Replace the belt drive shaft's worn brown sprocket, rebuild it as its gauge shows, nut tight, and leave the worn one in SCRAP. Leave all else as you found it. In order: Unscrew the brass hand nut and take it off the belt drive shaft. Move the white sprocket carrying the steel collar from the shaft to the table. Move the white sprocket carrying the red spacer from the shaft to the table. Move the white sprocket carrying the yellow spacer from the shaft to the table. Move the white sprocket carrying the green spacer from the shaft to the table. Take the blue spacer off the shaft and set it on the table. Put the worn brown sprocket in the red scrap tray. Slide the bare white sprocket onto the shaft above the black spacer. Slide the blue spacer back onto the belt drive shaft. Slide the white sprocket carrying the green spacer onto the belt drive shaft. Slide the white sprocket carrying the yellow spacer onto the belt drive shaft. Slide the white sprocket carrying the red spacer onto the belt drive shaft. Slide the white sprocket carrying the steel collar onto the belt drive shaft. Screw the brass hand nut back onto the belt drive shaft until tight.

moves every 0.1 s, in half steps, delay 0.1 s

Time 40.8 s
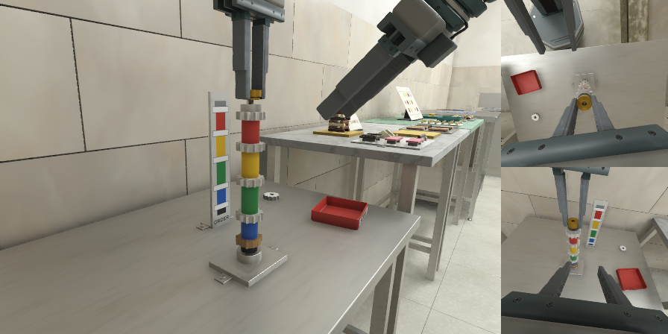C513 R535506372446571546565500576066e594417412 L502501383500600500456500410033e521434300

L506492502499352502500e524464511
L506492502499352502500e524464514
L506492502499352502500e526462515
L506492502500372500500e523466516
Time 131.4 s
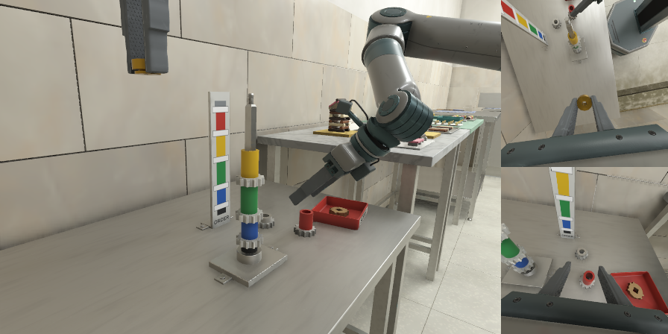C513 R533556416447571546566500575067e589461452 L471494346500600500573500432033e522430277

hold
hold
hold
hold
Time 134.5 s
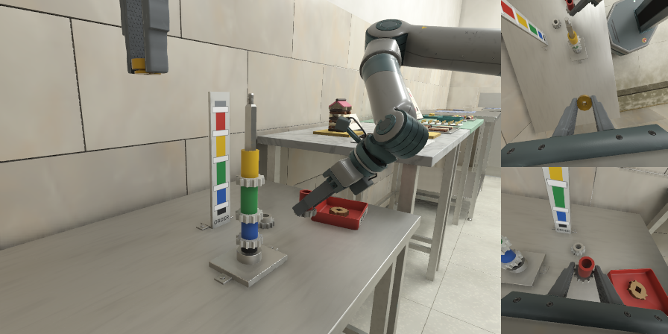C513 R533561418447571546566500576048e589465453 L471494345500600500573500432033e522430277

R482374473e516414479
R481376471e517416478
R481376471e520418477
R482376469e521420476
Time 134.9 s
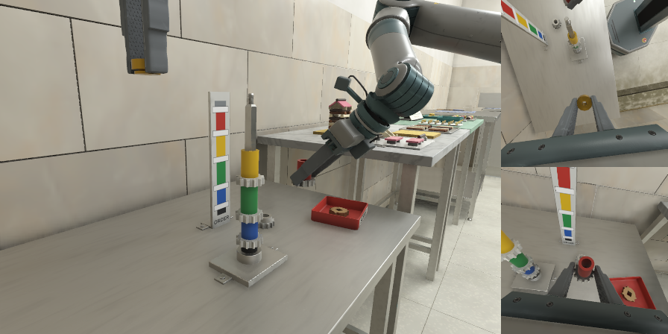C513 R530542414447571547566500575048e592451451 L471494345500600500573500432033e522430277

R482374469e522424474
R481374468e522428474
R481376468e522432474
R481376468e522436471
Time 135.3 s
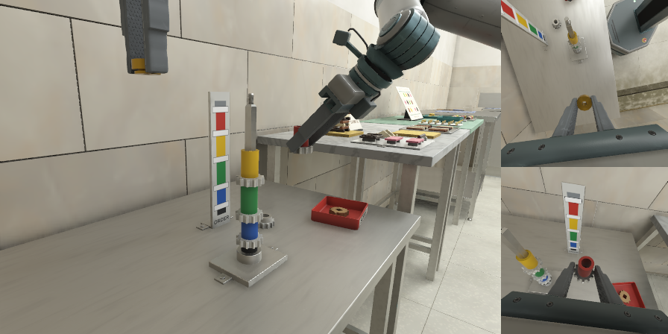C513 R527523409447571547566500575048e595438447 L471494345500600500573500432033e522430277

R479376469499502502500e521440468
R473380465
R464388457
R446410445
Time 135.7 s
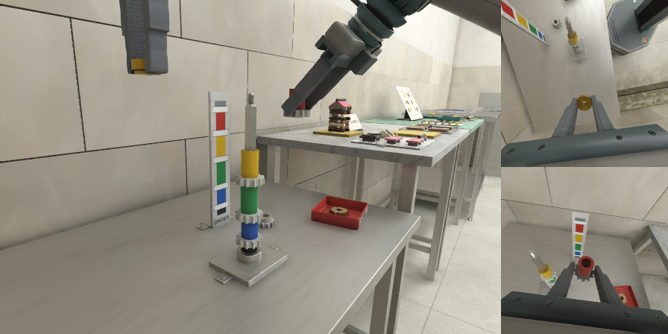C513 R523502403447571547566500575048e599426440 L471494345500600500573500432033e522430277

R429434433
R416464427
R411484424e443518409
R420498432
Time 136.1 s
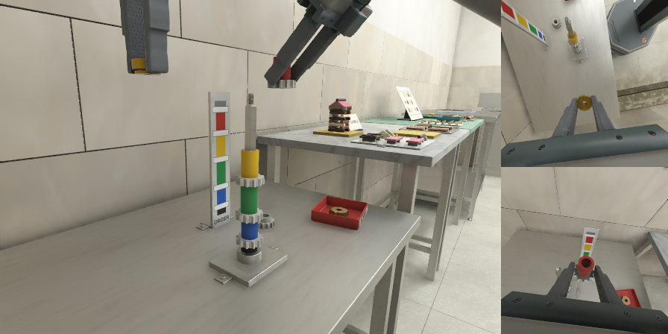C513 R513493395448571547567500575048e595425432 L471494345500600500573500432033e522430277

R434502444
R458502465
R479500481
hold
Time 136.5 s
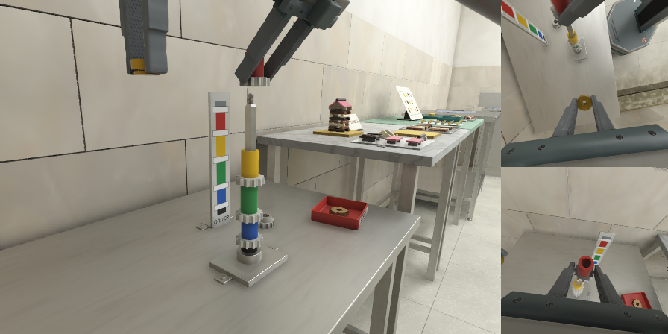C513 R502493385448571547567500575048e588428420 L471494345500600500573500432033e522430277

hold
hold
hold
R506506502
R506516502
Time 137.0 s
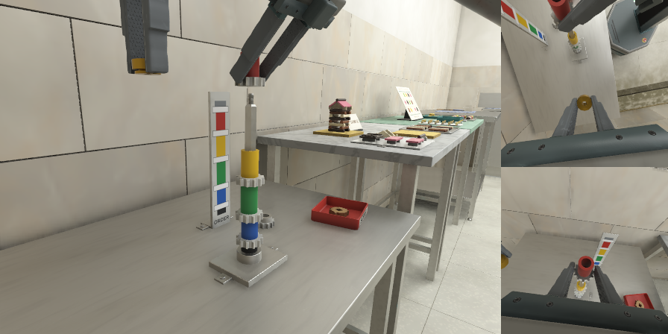C513 R500493384447571547566500575048e587428419 L471494345500600500573500432033e522430277

R508532503
R506544502
R504554501
R503560499
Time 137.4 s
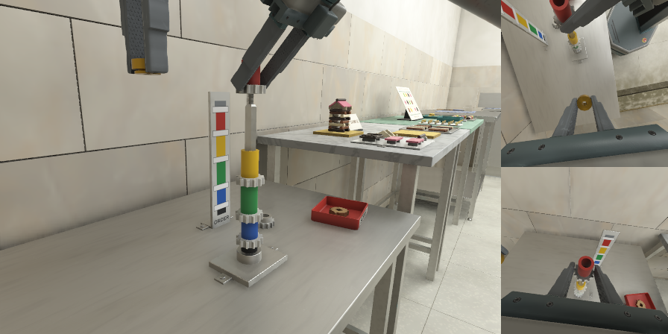C513 R501497385447571547566500575048e586430420 L471494345500600500573500432033e522430277

R503566499
R503574502
R503578502
R503578502e477542494
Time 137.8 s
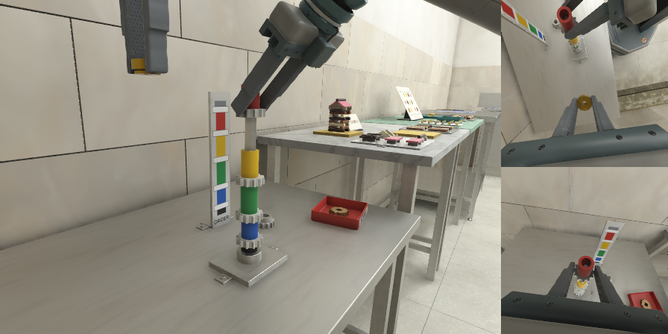C513 R501507384447571547566500575048e583435420 L471494345500600500573500432033e522430277

R502568501
R503552499
R503532499
hold
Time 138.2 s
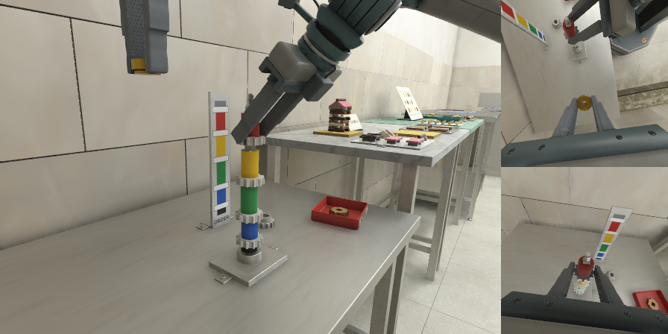C513 R501518384447571547566500575048e581441419 L471494345500600500573500432033e522430277

hold
hold
R503500502501500498518
hold
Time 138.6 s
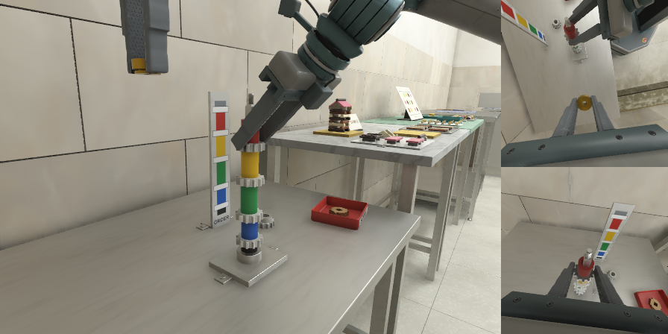C513 R501520384447570547566500575048e580442419 L471494345500600500573500432033e522430277

hold
hold
R513496492
R529492478
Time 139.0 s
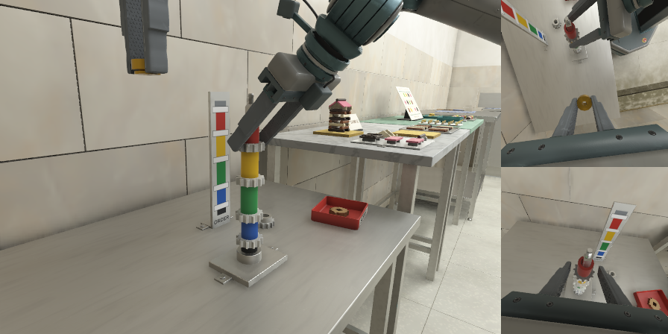C513 R501521385447571547566499575066e580442419 L471494345500600500573500432033e522430277

R551488460
R573486445
R584492450
R584508472
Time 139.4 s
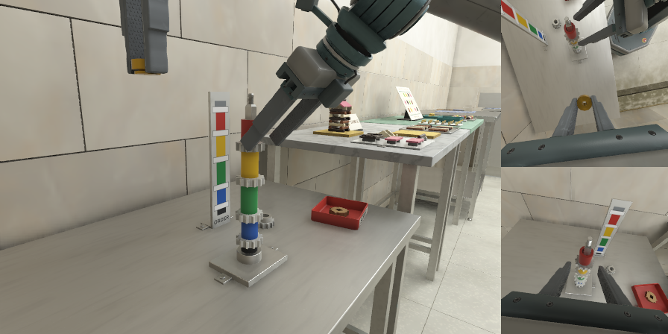C513 R508519378447571547566500575066e580440417 L471494345500600500573500432033e522430277

R574530511e506500521
R558552553e508512549
R544570585e508528570
R533580602e509540583
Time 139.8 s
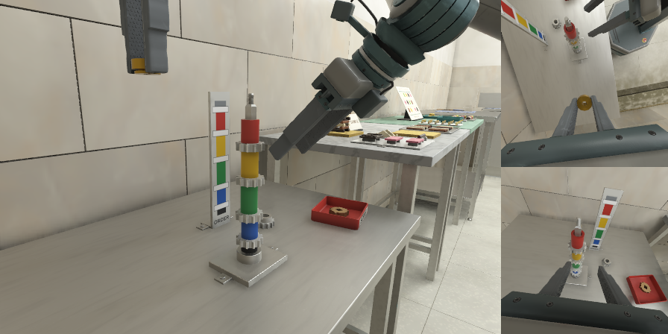C513 R519524380447570547566500575066e581439418 L471494345500600500573500432033e522430277

R522586608498500499500e510550586
R509588609e513554585
R496590610e512560583
R484590610e513564578
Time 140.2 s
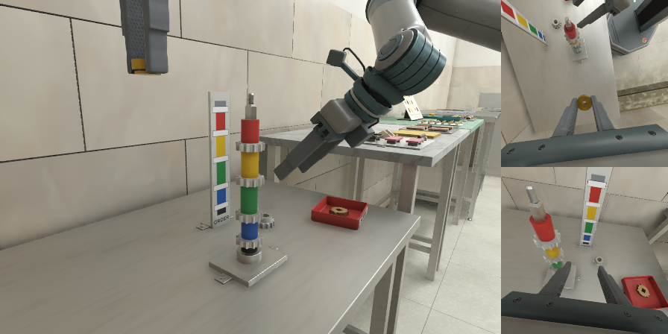C513 R522537396447571547566500575066e583445431 L471494345500600500573500432033e522430277

R474590608500498500500e513566571
R463588605e513568564
R456586603e511568555
R452582600e512568551
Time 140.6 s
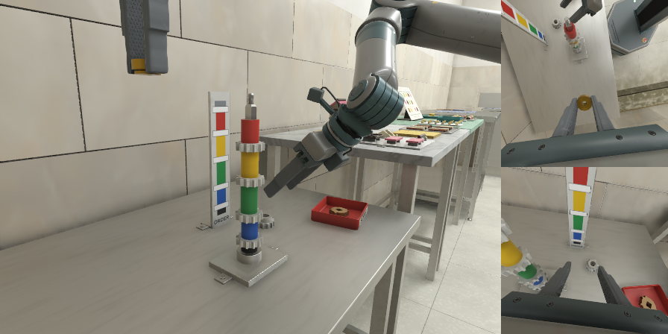C513 R517552413447571546566500575066e585454443 L471494345500600500573500432033e522430277

R461572592e512558544
R472558578
R484538557
R495520533
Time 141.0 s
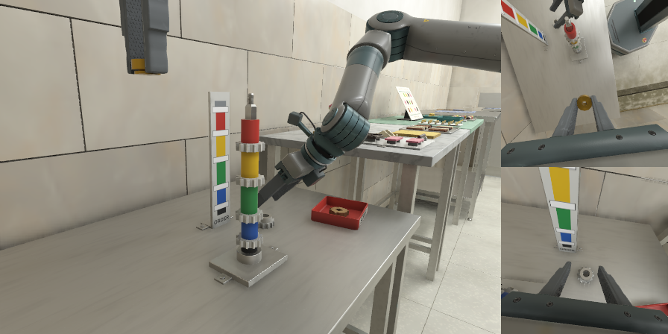C513 R510564428447571546566500576066e587464451 L471494346500600500573500432033e522430277

hold
hold
hold
hold
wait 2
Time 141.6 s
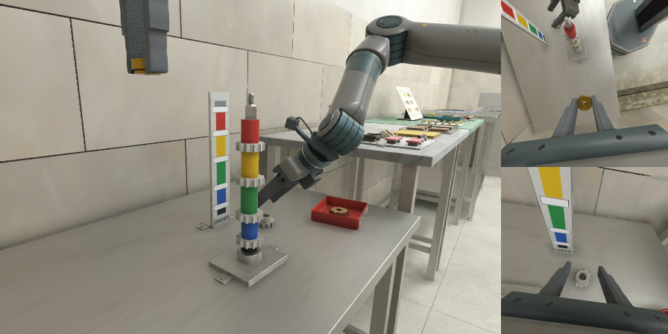C513 R510565430447571546565500576066e588465452 L471494345500600500573500432033e522430277

R504522498
R505546496
R505564496
R504564498e487552494
R503546499e490538493
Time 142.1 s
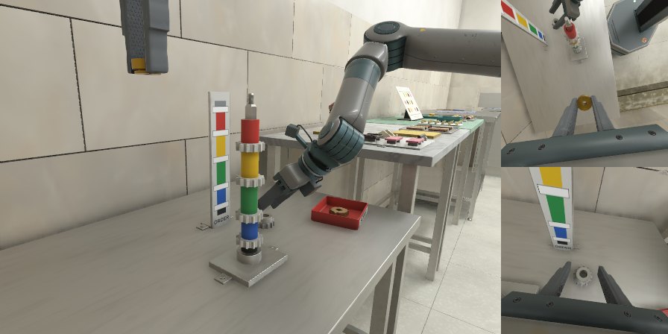C513 R510570429447571546565500576066e587470452 L471494345500600500573500432033e522430277

hold
hold
R502502501500500500460
R502500501500500500460
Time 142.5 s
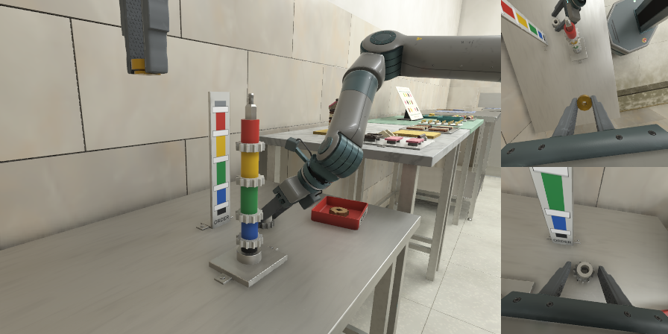C513 R510576429447571546565500576066e586474451 L471494345500600500573500432033e522430277

R502498501500500500460
hold
hold
hold
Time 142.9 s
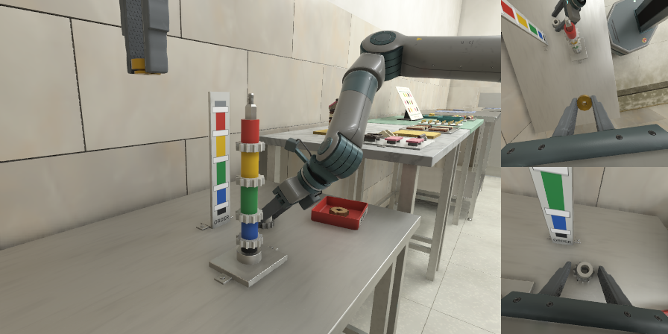C513 R510576429447571546565500576065e586474451 L471494345500600500573500432033e522430277

R504498501500500500460
R503498502500500500490
R502498501499500502490
R502498501499500502490
hold
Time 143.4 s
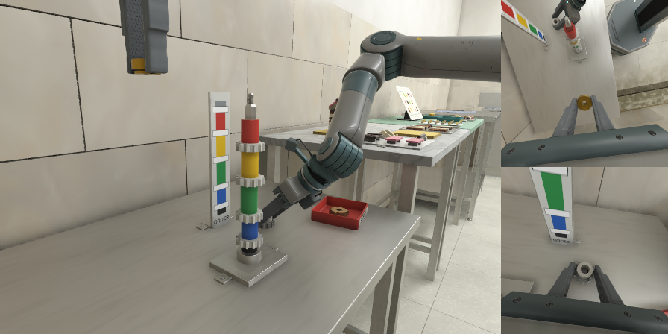C513 R510576429447571546565500576048e586474451 L471494345500600500573500432033e522430277

hold
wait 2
R503476499
R503450499
R505418496e512440503
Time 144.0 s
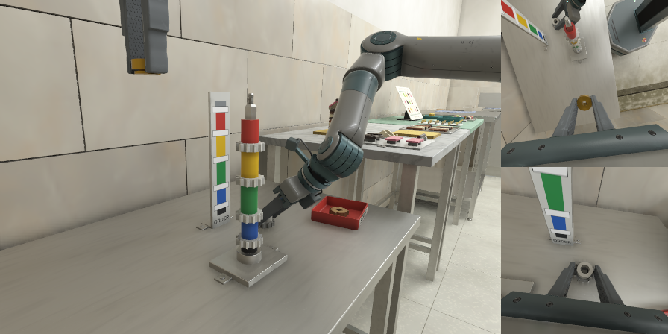C513 R510574429446571546565500576048e586473452 L471494345500600500573500432033e522430277

R507398490e514424500
R509386482e514416493
R512384474e515416488
R515384467
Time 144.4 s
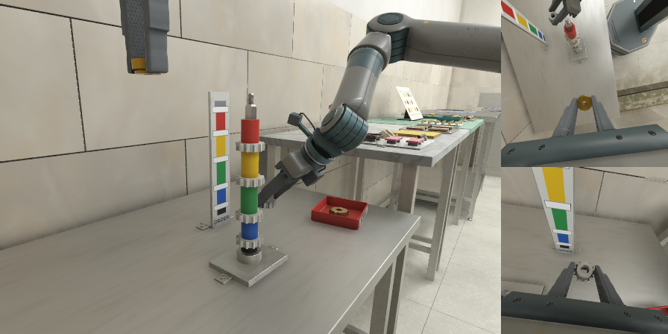C513 R511560428446571546565501576048e588464452 L471494345500600500573500432033e522430277

R517384463
R519386457501502498500e513424477
R521386458e515424474
R520388456e516424472
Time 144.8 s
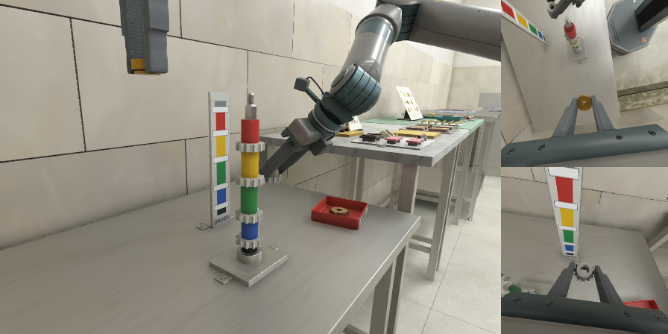C513 R513543422447571546566500575048e591451450 L471494345500600500573500432033e522430277

R520388456500502500500e519426472
R520388456e521428473
R520388456e522432471
R522388457e523434469
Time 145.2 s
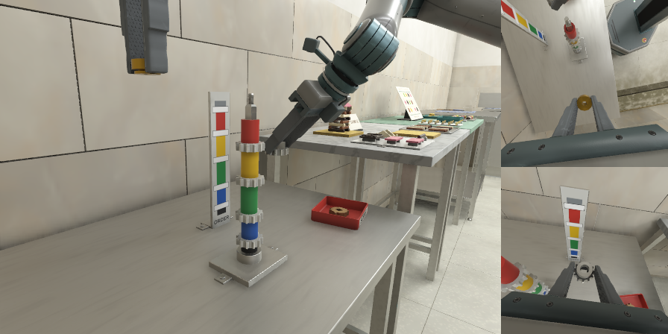C513 R516526415447571547566500575048e594439445 L471494345500600500573500432033e522430277

R520388456500502500500
R520386456
R517388453
R508392448
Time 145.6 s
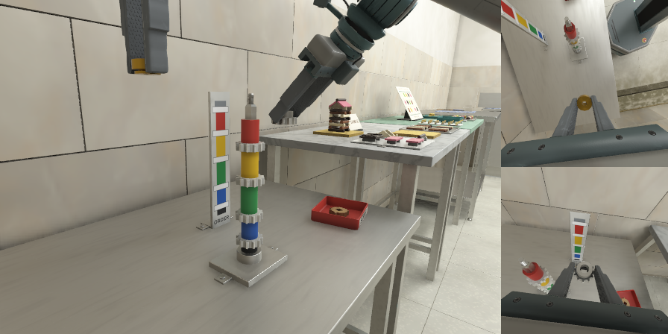C513 R519509408448571547567500574048e598428441 L471494345500600500573500432033e522430277

R496402442e507454447
R471422432
R449446425502502501500
R428472423
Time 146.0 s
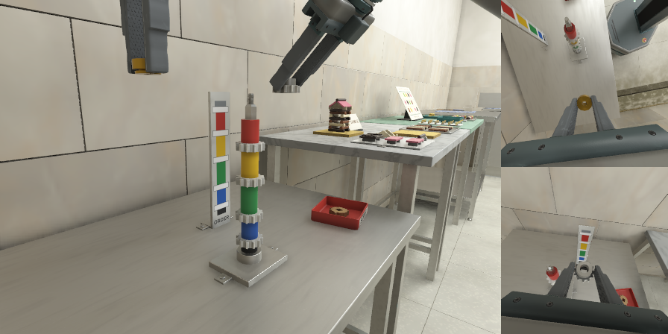C513 R517494399448571547567500574048e600420434 L471494345500600500573500432033e522430277

R419490427
R424500437
R440504450
R462502467
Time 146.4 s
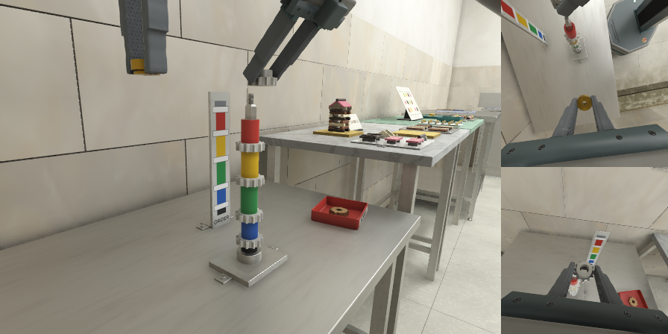C513 R505493388449571548568499573048e592422420 L471494345500600500573500432033e522430277

hold
hold
hold
hold
hold
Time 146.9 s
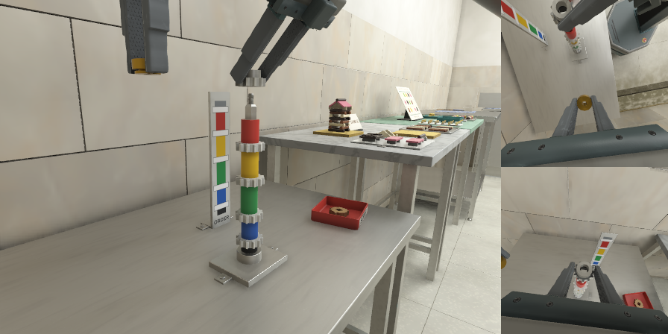C513 R501493385448571548568500574048e589425416 L471494346500600500573500432033e522430277

R504504501499498502500
R506512499499496502500
R506528502
R504542501500498500500
R503554502
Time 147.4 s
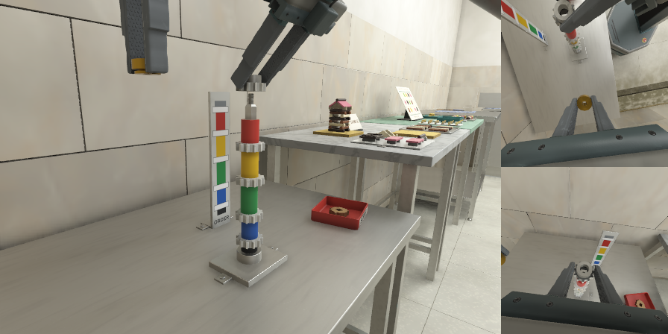C513 R501496384447571547567500575048e589425417 L471494345500600500573500432033e522430277

R503558499e481528497
R503552499e483524496
R504538501
R503524502
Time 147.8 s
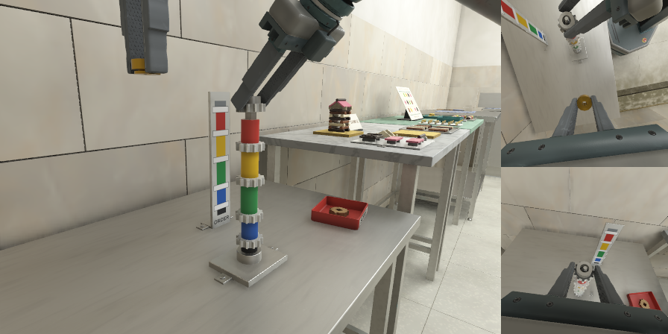C513 R501505384447571547567500575048e586429417 L471494345500600500573500432033e522430277

hold
hold
hold
R502500501500500500518
hold
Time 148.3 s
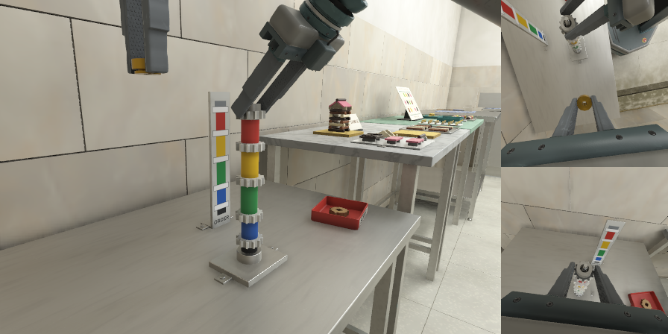C513 R501507384447570547567500575048e585430416 L471494345500600500573500432033e522430277

hold
R504498501
R507496497 L508496503
R521494487 L519494518
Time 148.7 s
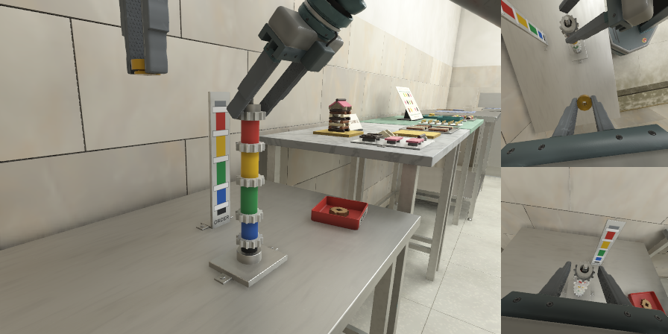C513 R501507384447571547567500575066e585430416 L471494345500600500573500432033e522430277

R535490473 L533492537
R559486455 L553488564
R579482442 L572484584e509480554
R600482440 L585482600e513474567
